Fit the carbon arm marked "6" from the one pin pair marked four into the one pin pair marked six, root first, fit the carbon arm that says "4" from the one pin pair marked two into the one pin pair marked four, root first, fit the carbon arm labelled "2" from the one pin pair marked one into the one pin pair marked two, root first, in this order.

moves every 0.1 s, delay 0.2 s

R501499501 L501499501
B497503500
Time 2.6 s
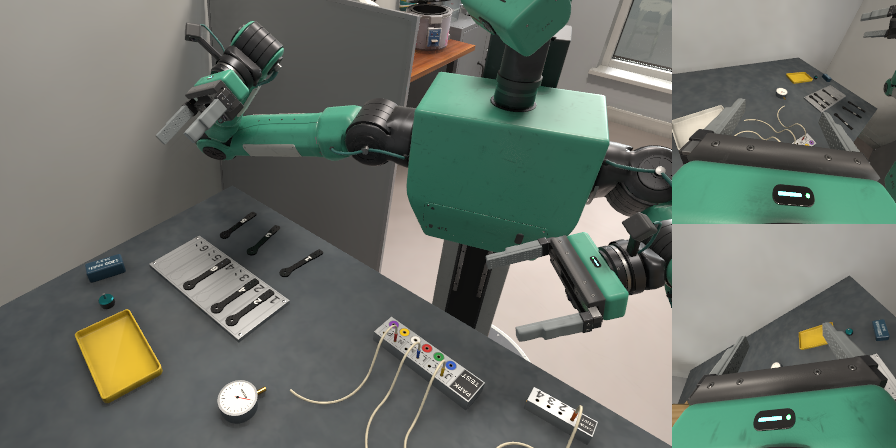C538 R436592421446539426437540567110e431638514 L553615360405530495493495600110e668666349

B491510501
B482519502
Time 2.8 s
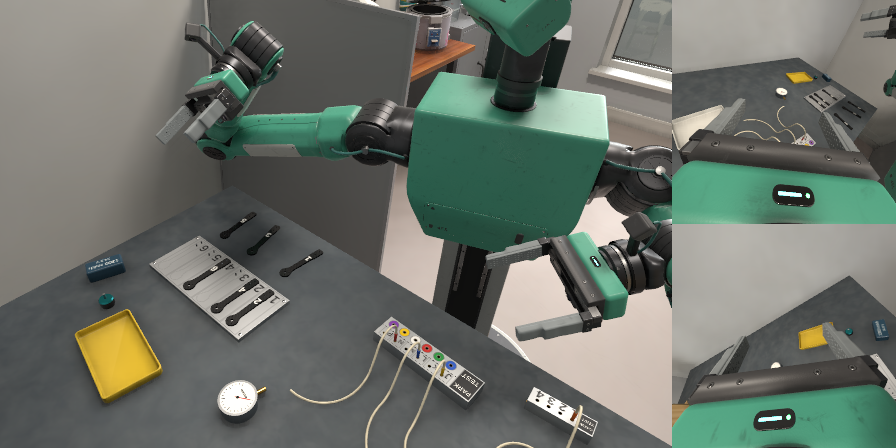C538 R436592421446540426437540567110e431638514 L553615360405530495493495600110e668666349

B473527503
B465535504
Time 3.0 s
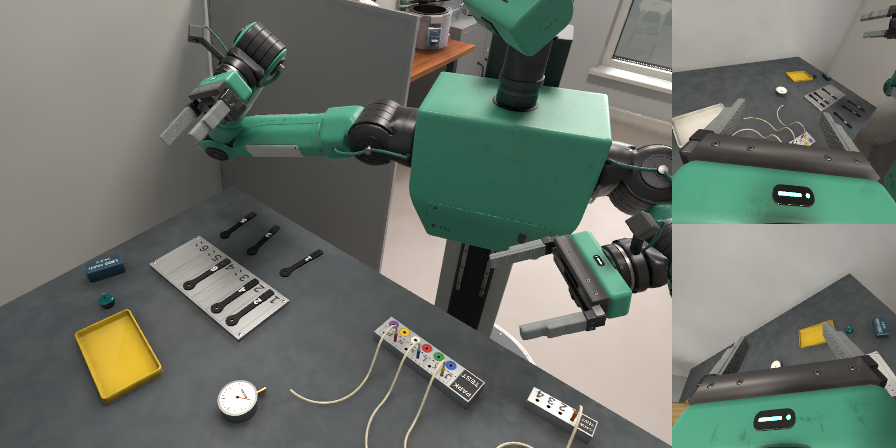C538 R439592422447540425437540567110e433638515 L556615361405530495493495600110e670666350

B461540504
B459543504
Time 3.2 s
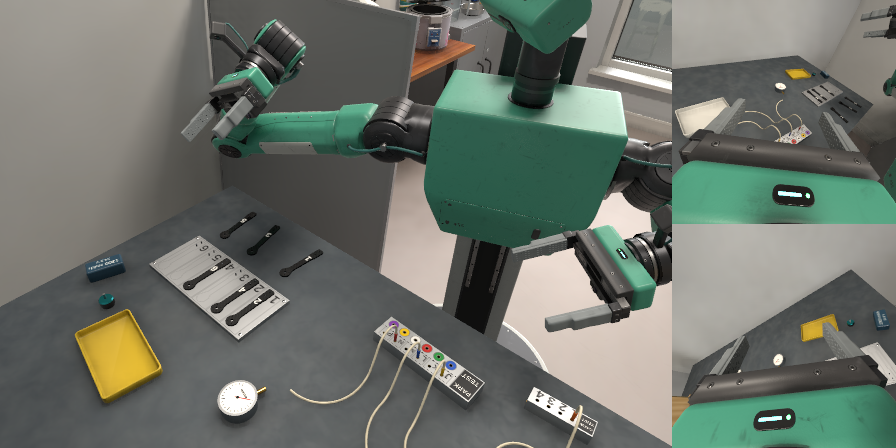C538 R449592425447540425436540566110e440637517 L566615365405530494492495600110e679666354

R500500499 L500500499 B457544505
B458542505
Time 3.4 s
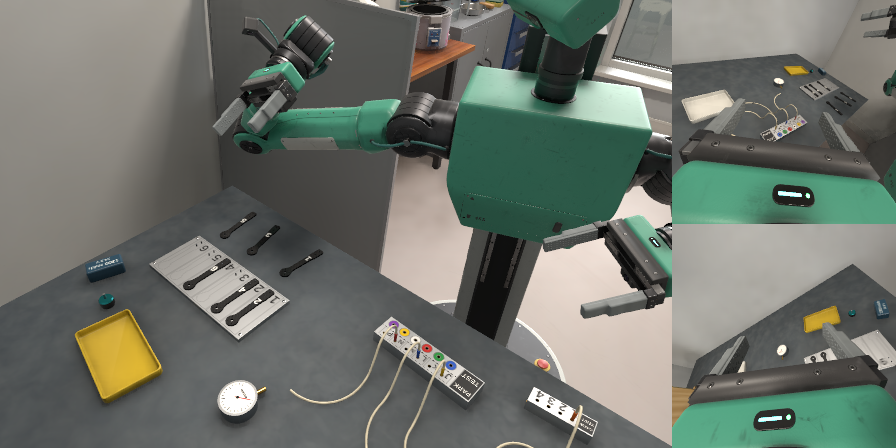C538 R461591430447539425436540566110e452637521 L580615370405530493492495600110e691666359

B462539504
B468533503
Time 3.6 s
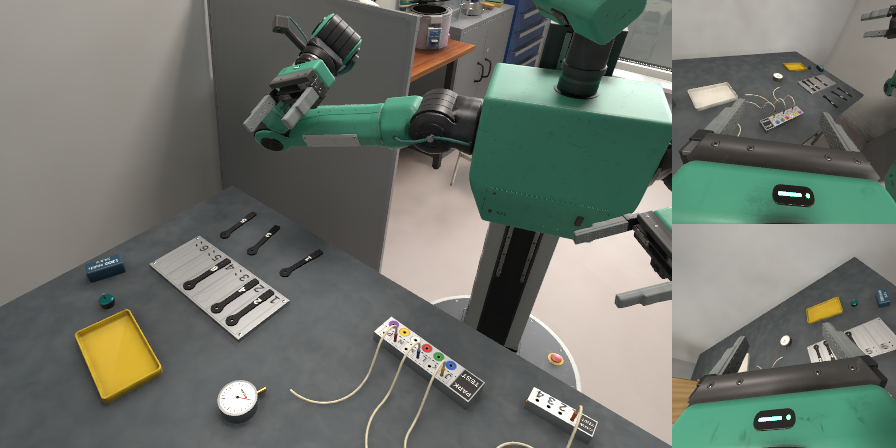C538 R474592433448540424436540565110e464638525 L593615374405530493491495599110e704666365

B475526503
B483517502
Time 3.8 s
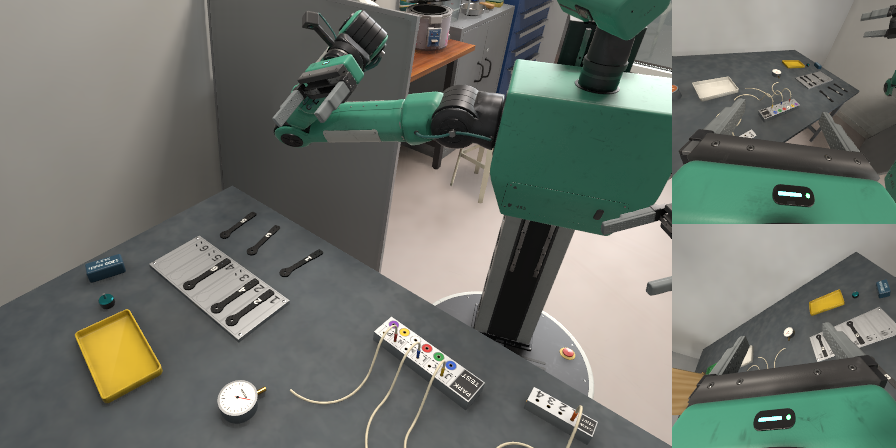C538 R486591438448539424435540565110e475638529 L605615379405529492490495599110e716666370

B492508501
hold
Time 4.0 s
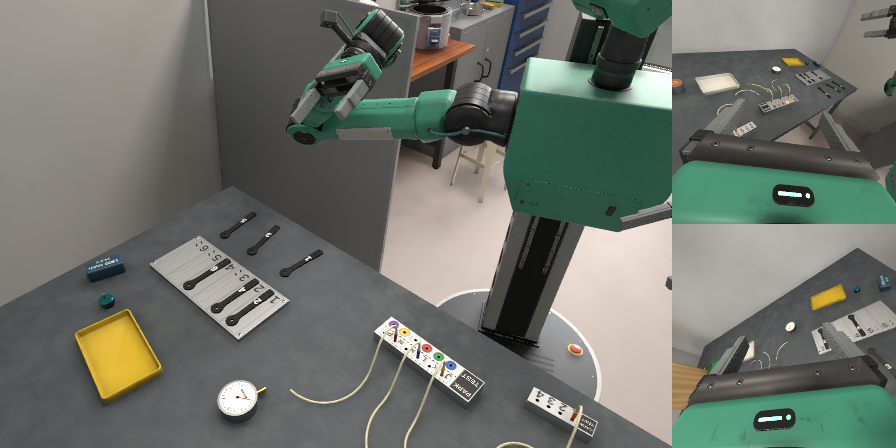C538 R493591439448539424435540565110e483637532 L612615382405529492490495599110e724666374

hold
hold
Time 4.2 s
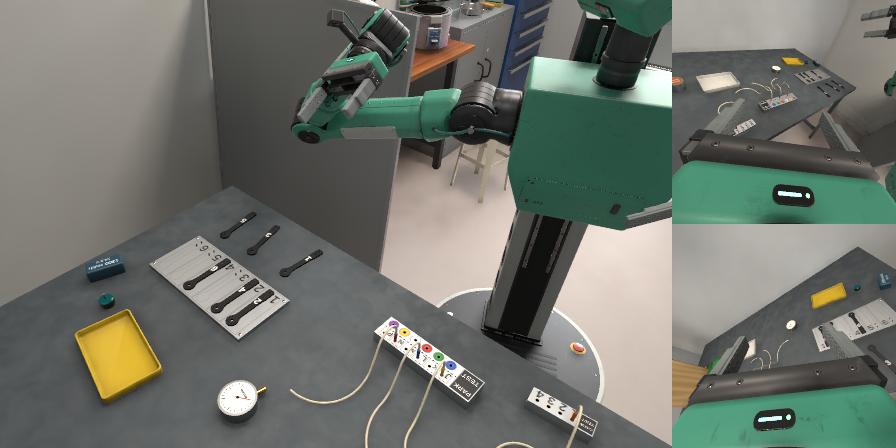C538 R494591440448539424435540565110e485637533 L613615382405529492490495599110e727666375

hold
hold
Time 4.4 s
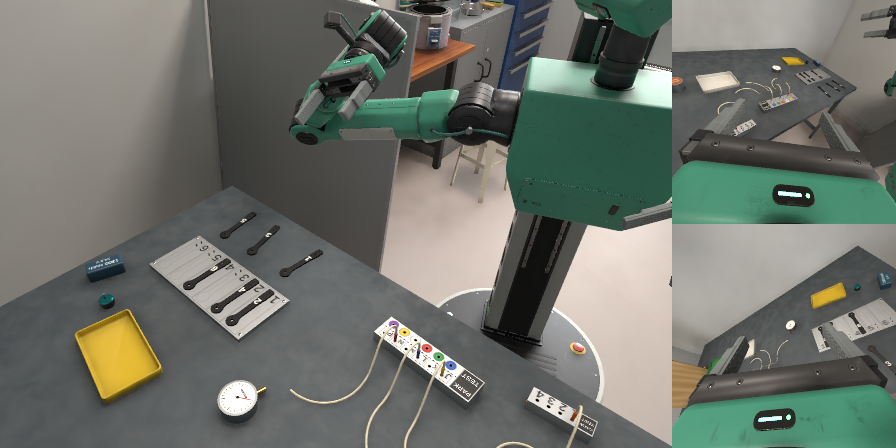C538 R493592440449540424435540565110e485637533 L612615382405530492490495599110e727666375

hold
hold
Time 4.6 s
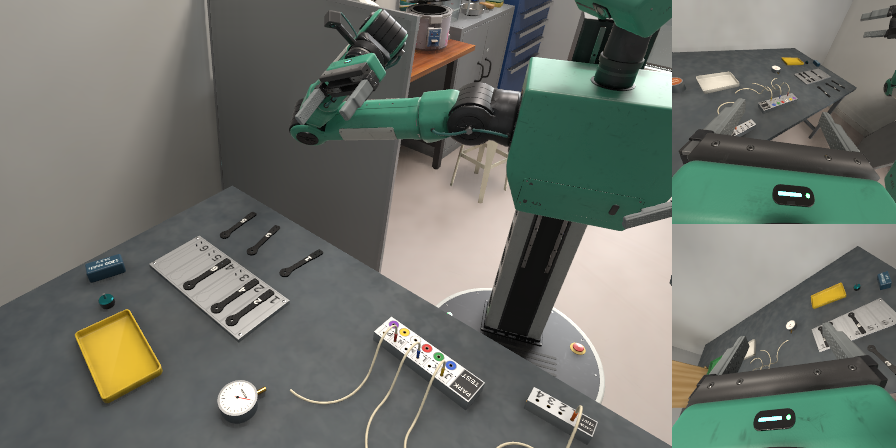C538 R493591440449540424435540565110e485638533 L613615382405530492490495599110e727666375

R493505501502500500460
R484512501503499501460
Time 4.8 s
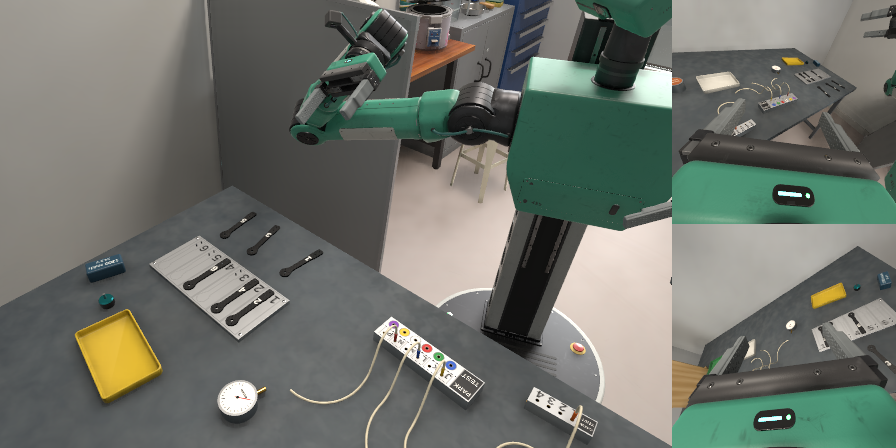C538 R493592440449540424435540565110e485638533 L613615382405530492490495599110e727666375

R473521501505498501460
R464527501508499501460
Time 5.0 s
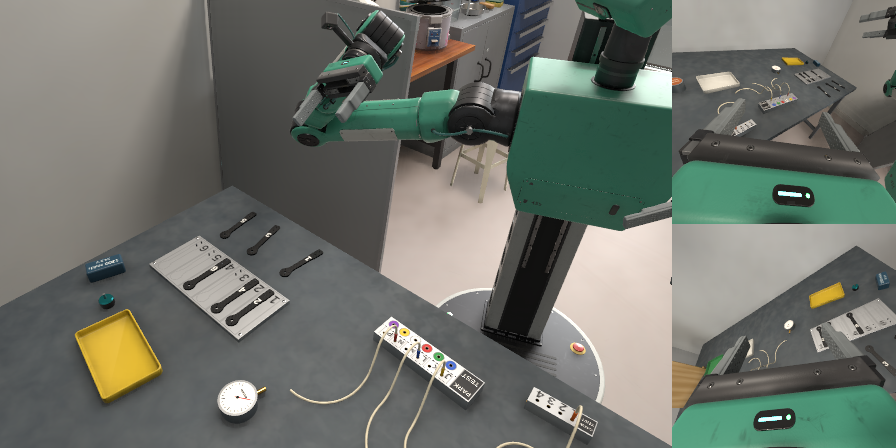C538 R491593440449541425435538565096e485639533 L613615382405530492490495599110e727666375

R461531501509499501465
R462531501508498501500
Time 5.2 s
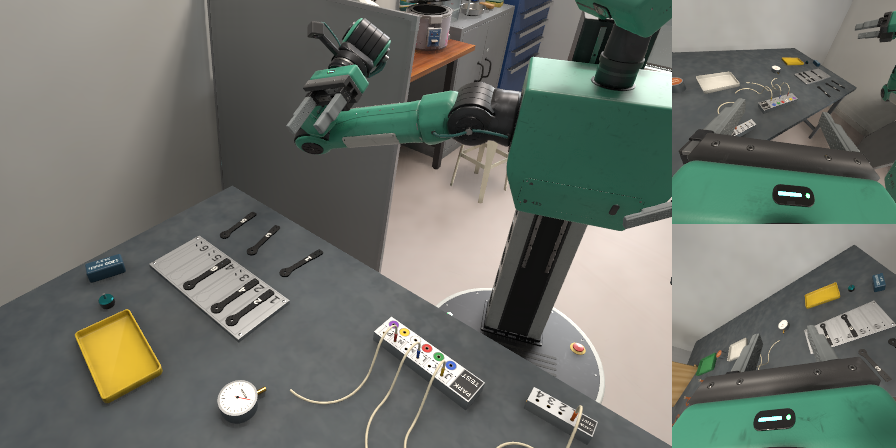C538 R484599440450544426433535566057e487645533 L613615382405530492490495599110e727666375

R464532501508498501500e512518511
R464534501508499502500
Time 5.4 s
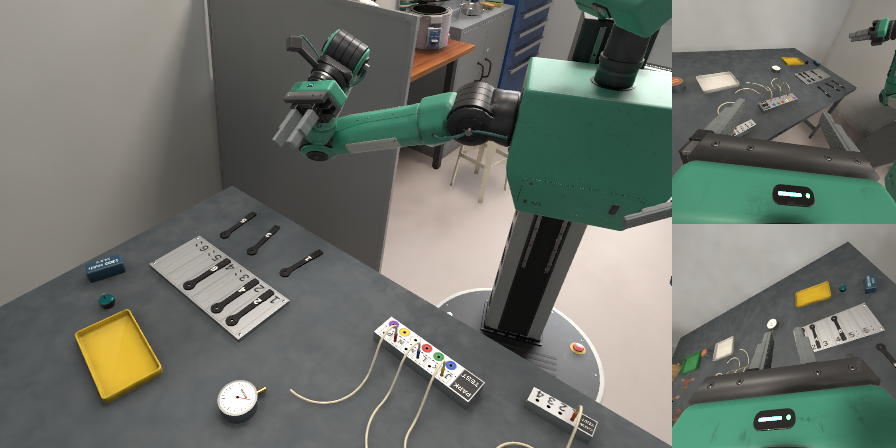C538 R475606440450549428432530567032e490651535 L613615382405530492490495599110e727666375

R465535501508499502500
R467535501508498501500
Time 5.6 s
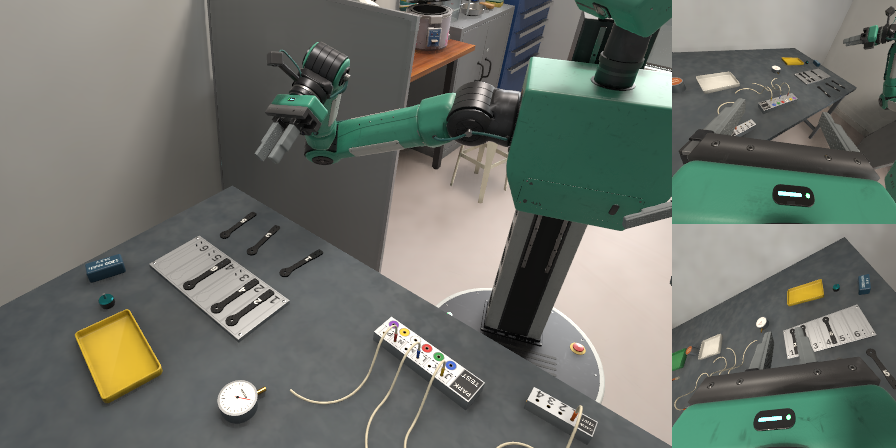C538 R466614440451553431431525568032e493655537 L613615382405530492490495599110e727666375

R468537501508498501500
R470539502508499501500
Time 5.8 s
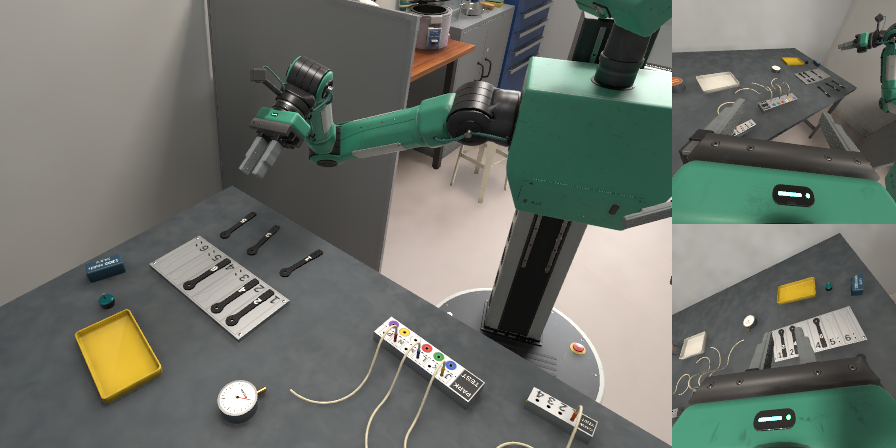C538 R458622440451557433430520568032e495658538 L613615382405530492490495599110e727666375

R473540502508499502500
R475542501509499502500
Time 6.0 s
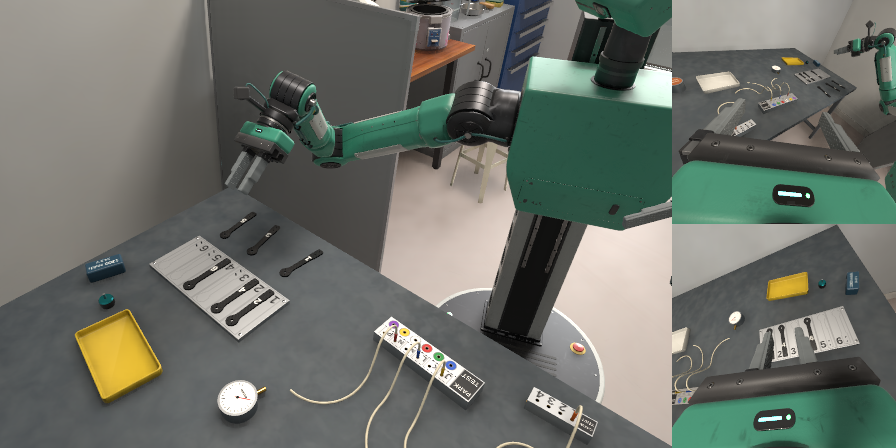C538 R451631441452560436429516568032e497660540 L613615382405530492490495599110e727666375

R480544501508499501500e505501508
R485544502508498501500
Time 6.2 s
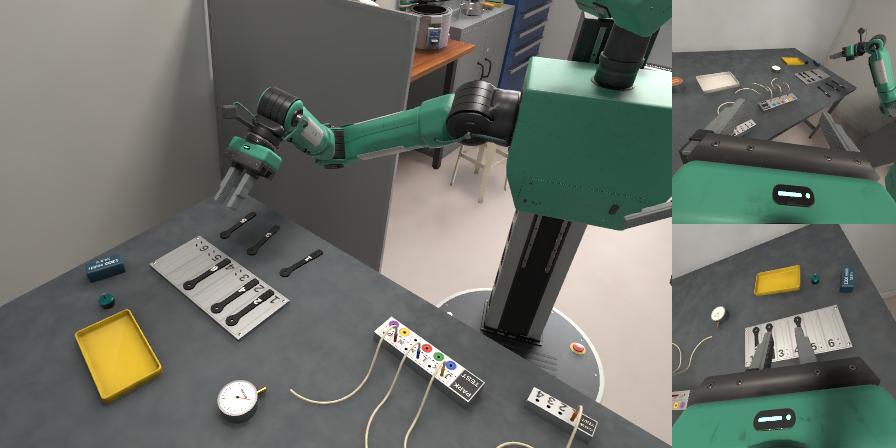C538 R445640441452564440428510569032e499662541 L613615382405530492490495599110e727666375

R490536502506499501500
R496526501504499501500
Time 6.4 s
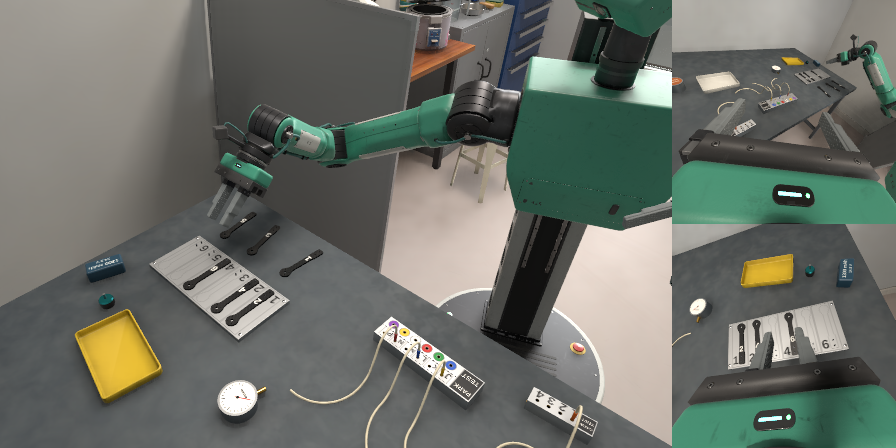C538 R440651441453568444427506568032e500662543 L613615382405530492490495599110e727666375

R500517501503499501500
R501509501
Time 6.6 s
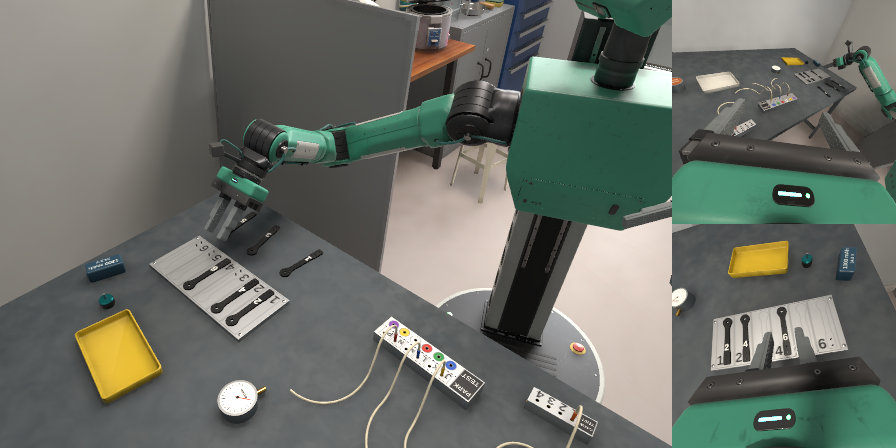C538 R438658441453570446426502568032e501663544 L613615382405530492490495599110e727666375

R501504501501500500500
hold
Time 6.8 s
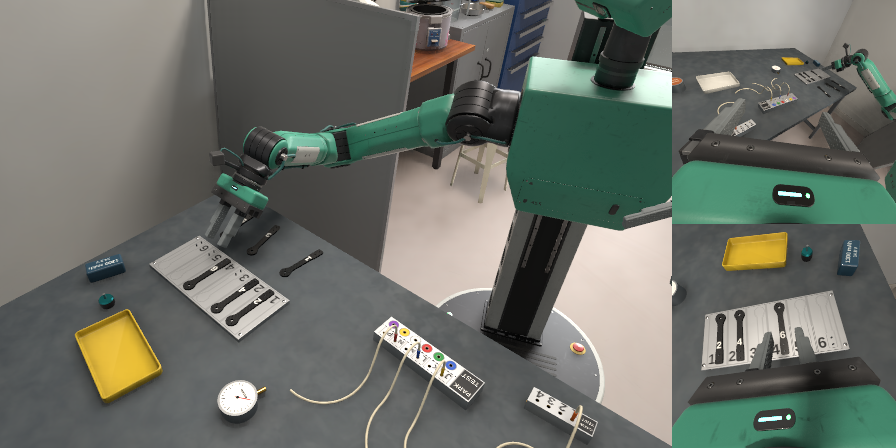C538 R438662442453570447426500567032e502663545 L613615382405530492490495599110e727666375

R501499500
hold
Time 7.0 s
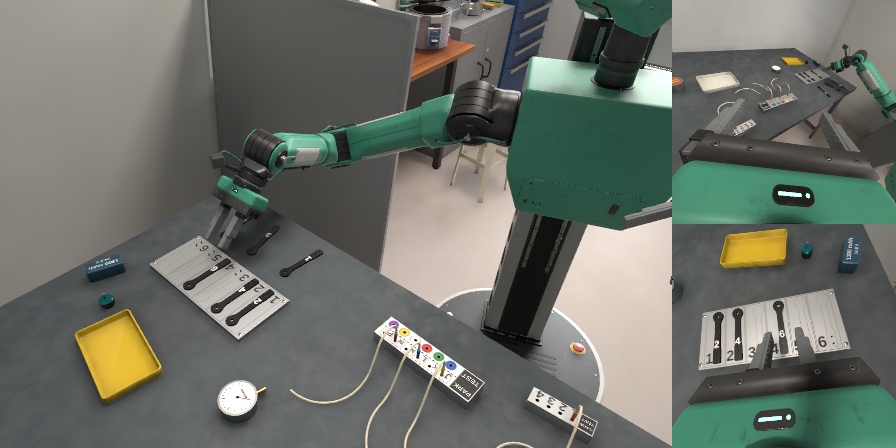C538 R438663442453571448426500567032e502664545 L613615382405530492490495599110e727666375

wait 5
R502497501
hold
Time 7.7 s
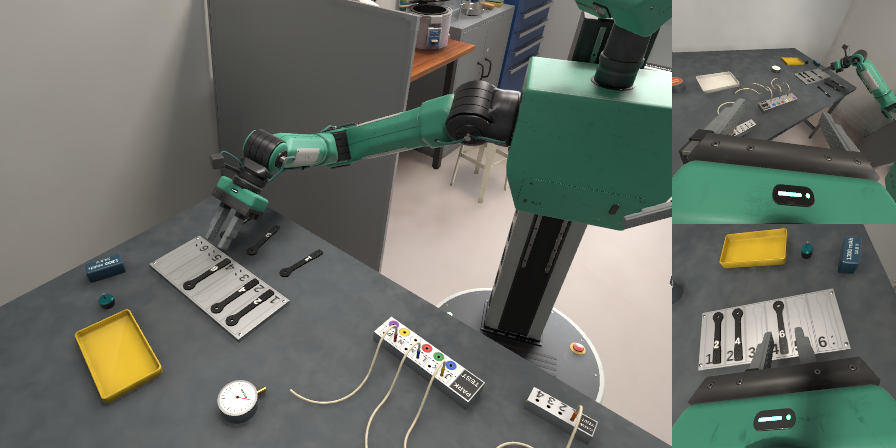C538 R438663441453571448426500567032e502664545 L613615382405530492490495599110e727666375

R502498501
hold
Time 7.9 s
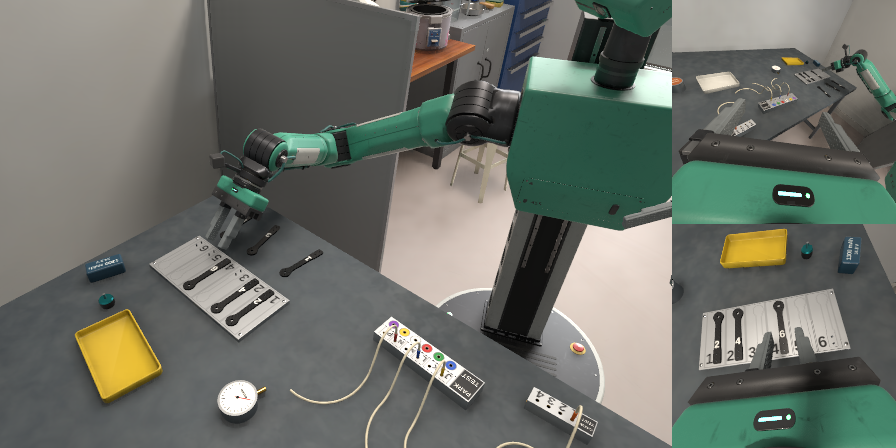C538 R438663442453571448426500567032e502664545 L613615382405530492490495599110e727666375

hold
R503505499
R504512497
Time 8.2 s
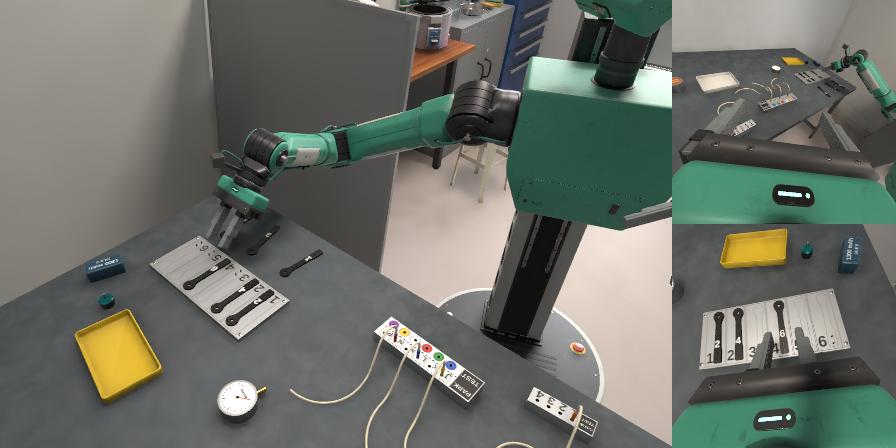C538 R438663442453571448426500567032e502664545 L613615382405530492490495599110e727666375

R503516497
R503518498
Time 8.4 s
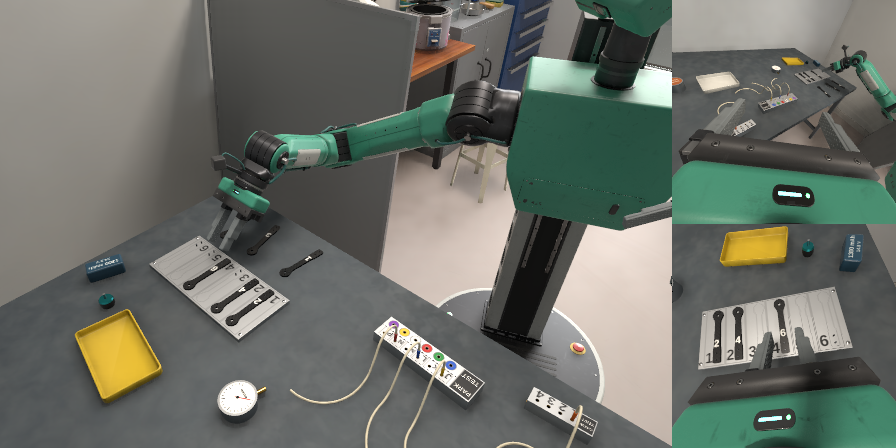C538 R439665441453571448426500567032e502664545 L613615382405530492490495599110e727666375

R502516499
R502513500
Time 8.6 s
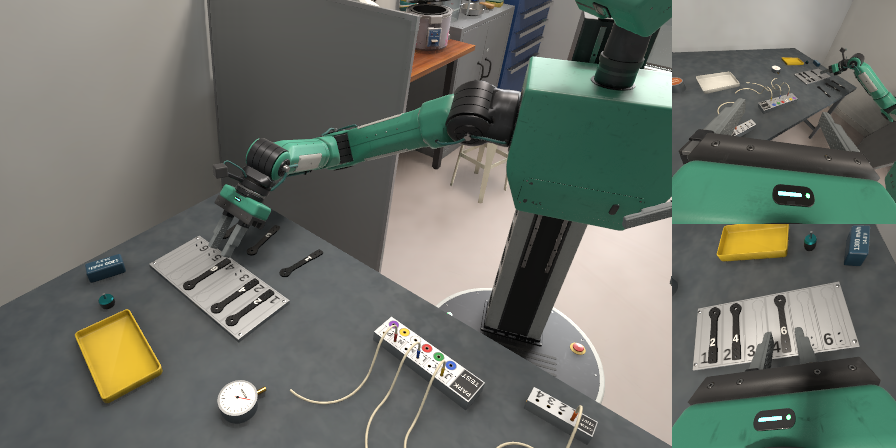C538 R439669440453571448426500567032e503665545 L613615382405530492490495599110e727666375

R502508500
R501504501
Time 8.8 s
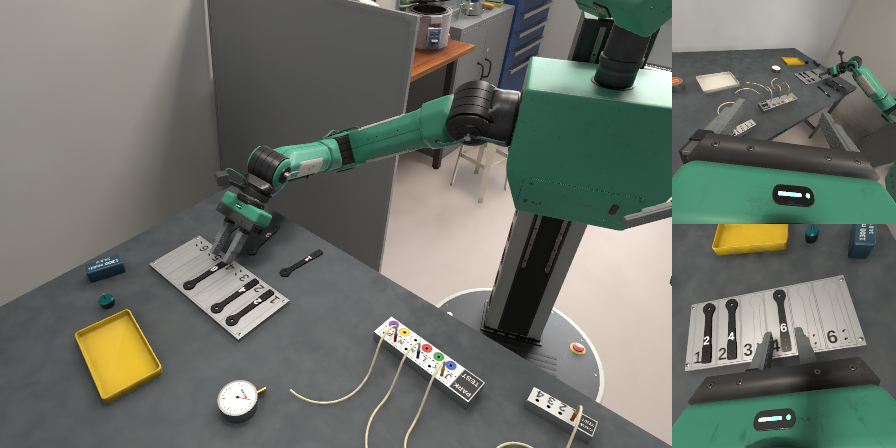C538 R439673440453571448426500567032e505667545 L613615382405530492490495599110e727666375

R501502501
hold
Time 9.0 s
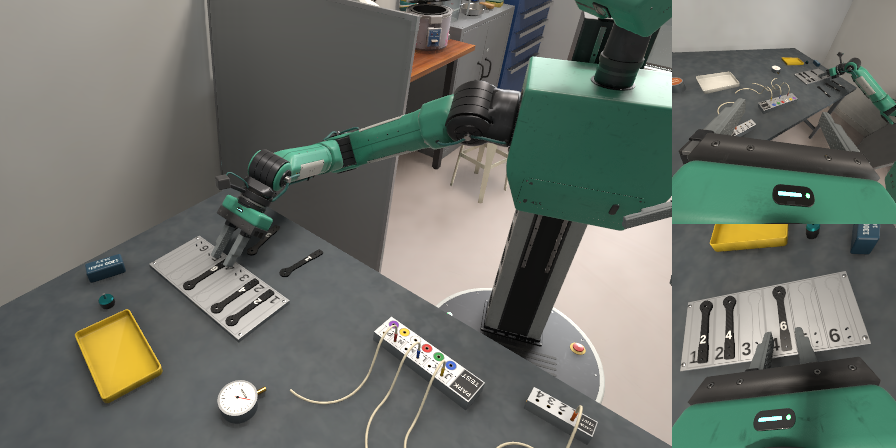C538 R440674440453571448426500567032e505668546 L613615382405530492490495599110e727666375

hold
R501499500500500500468
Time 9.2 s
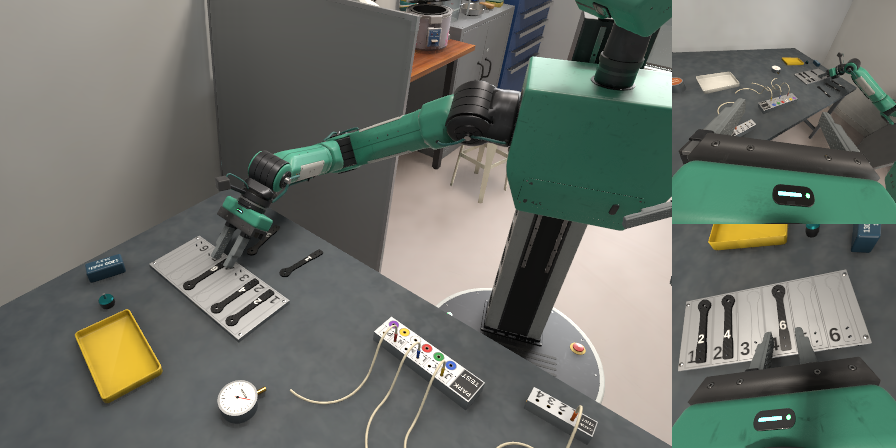C538 R440675440453571448426500567032e506668546 L613615382405530492490495599110e727666375

hold
hold
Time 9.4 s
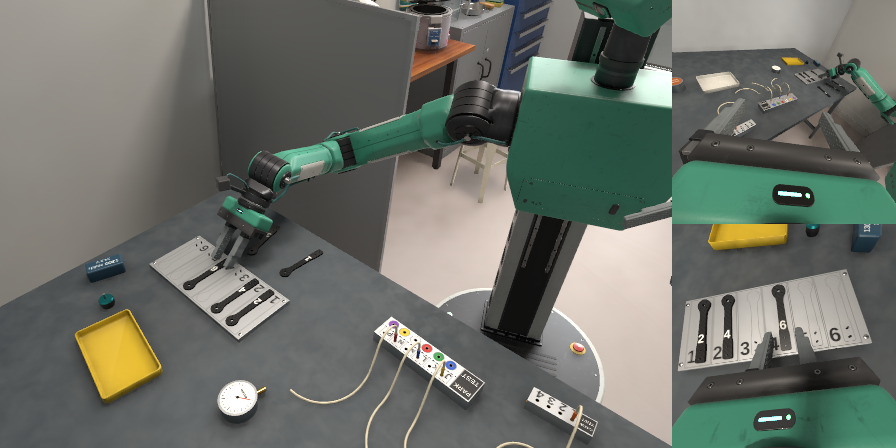C538 R440675440453571448426500567032e506668546 L613615382405530492490495599110e727666375

hold
hold
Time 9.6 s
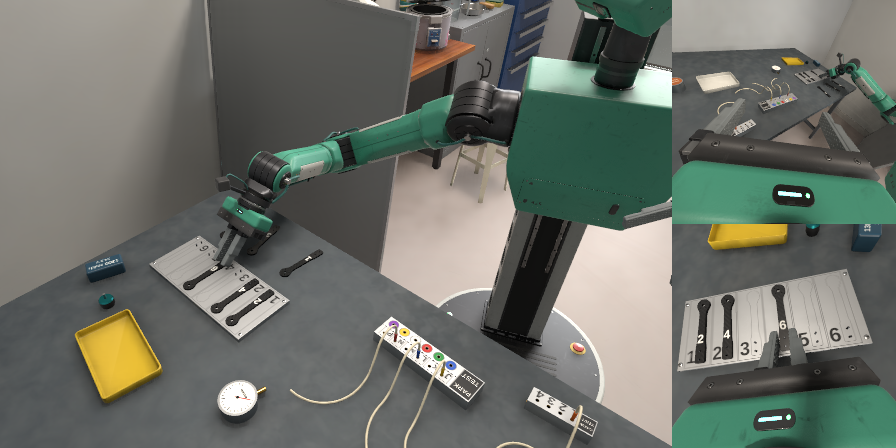C538 R439675440453571448426500567015e506668546 L613615382405530492490495599110e727666375

hold
R501496501
R501494501
R501492501
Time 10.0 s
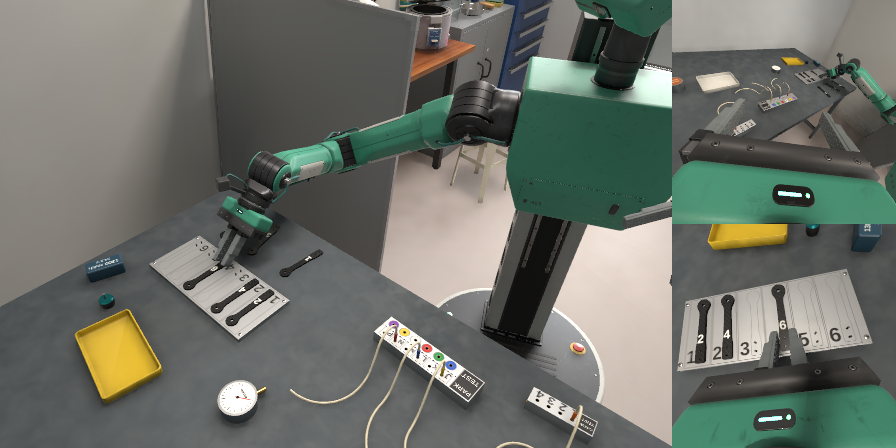C538 R439675440453571448426500567015e506668546 L613615382405530492490495599110e727666375

R500490502
R493490508
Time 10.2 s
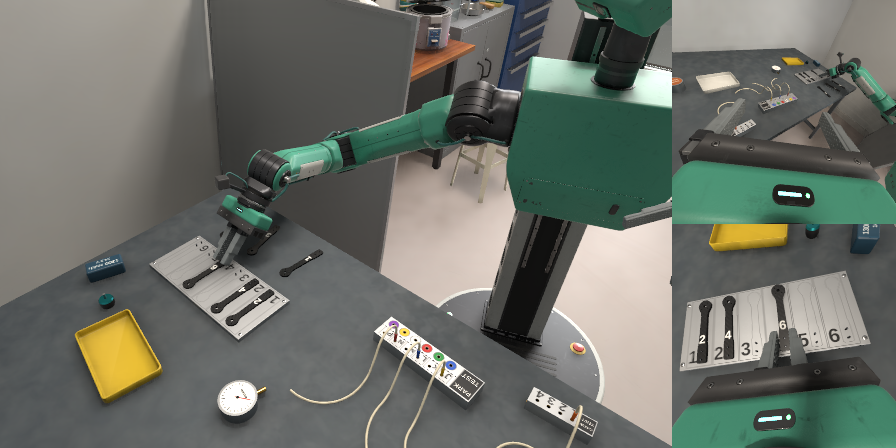C538 R439674440453571448426500567015e505668545 L613615382405530492490495599110e727666375

R484491516
R474494525
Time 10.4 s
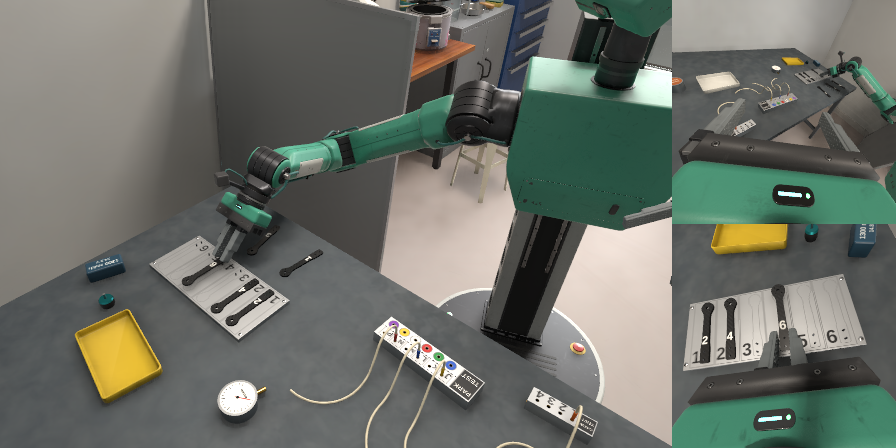C538 R439672441453571448426500567015e505667545 L613615382405530492490495599110e727666375

R468497530
R472502527
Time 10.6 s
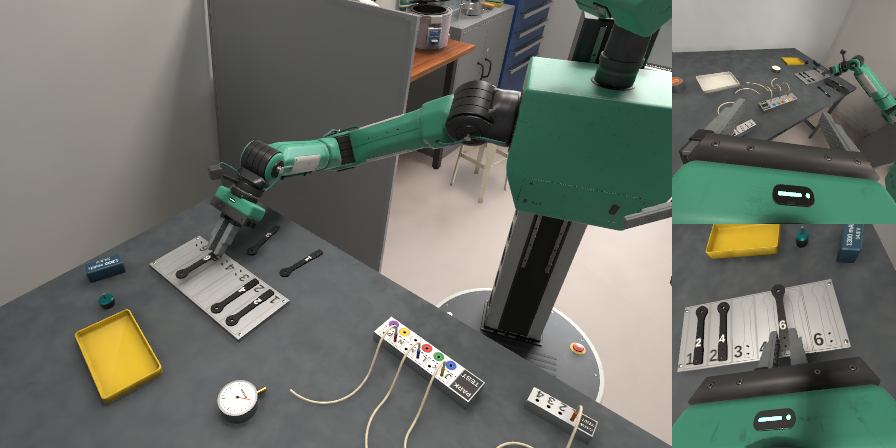C538 R434670445453571448426500567015e505667546 L613615382405530492490495599110e727666375

R480504519
R490504511
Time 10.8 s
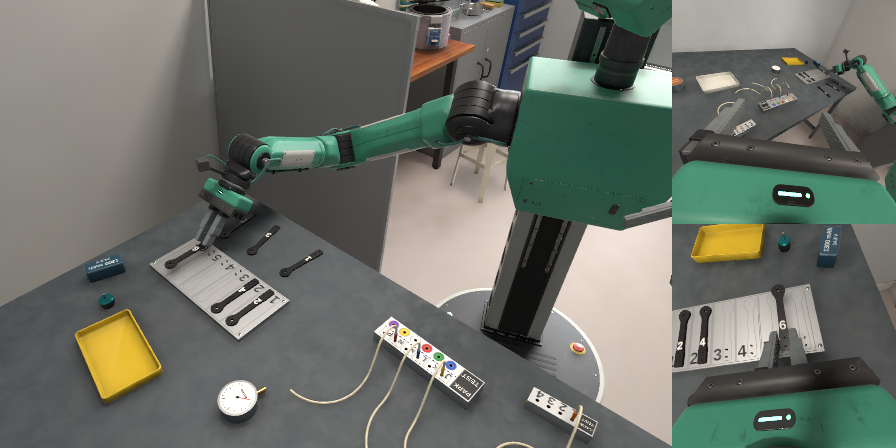C538 R427670452453571448426500567015e506667547 L613615382405530492490495599110e727666375

R498503504
hold
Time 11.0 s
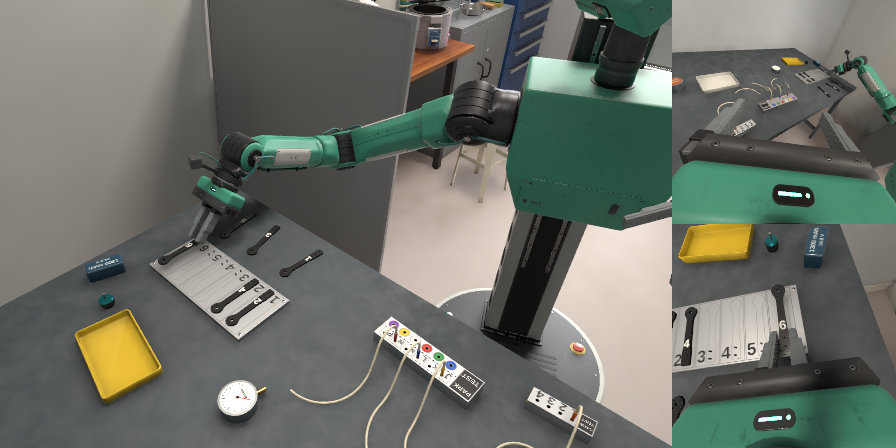C538 R423672455453571448426500567015e506667548 L613615382405530492490495599110e727666375

R501499500
hold
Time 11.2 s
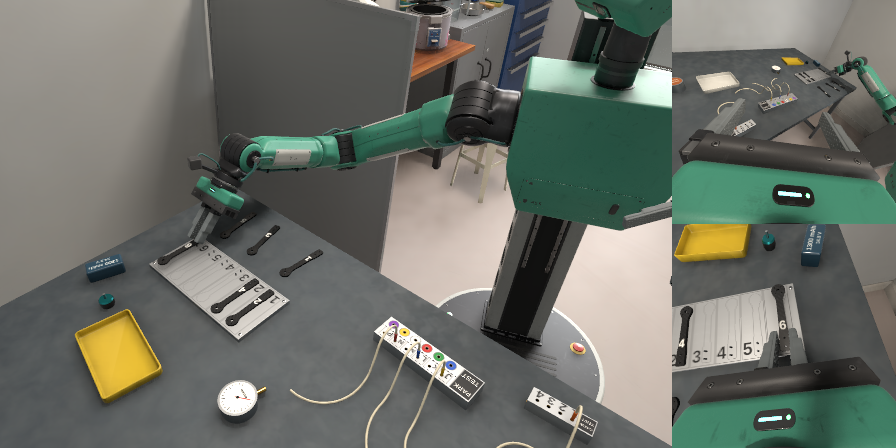C538 R422673456453571448426500567015e507667548 L613615382405530492490495599110e727666376

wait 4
R501500500
R501502499
R501502499
